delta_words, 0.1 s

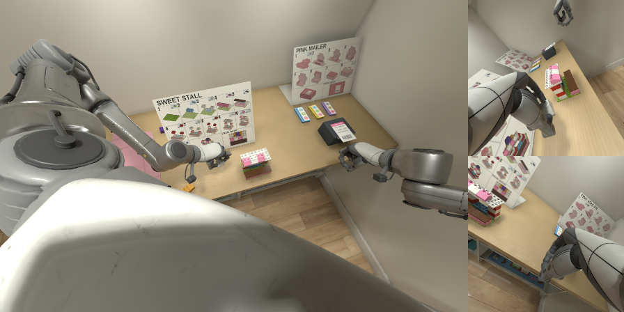R 424 559 269, 0 100 0, -25 0 97, 0, tips 19 46 122, 20 59 123, 7 47 73, -11 45 66. L -58 611 301, 16 98 9, -84 18 -52, 15, tips 16 -29 123, 18 -71 123, 7 -49 68, -11 -46 60. Base. Head 24 61. Camera 722, 0 88 48, 100 0 0

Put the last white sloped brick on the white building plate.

R right 0 tipaway 0t501503499i500498499m500500500r500500501 L right 32 up 13 away 6 ccw 10 tipleft 1 close 15t500491498i500506498m500500500r500501500 B500500500 E500500
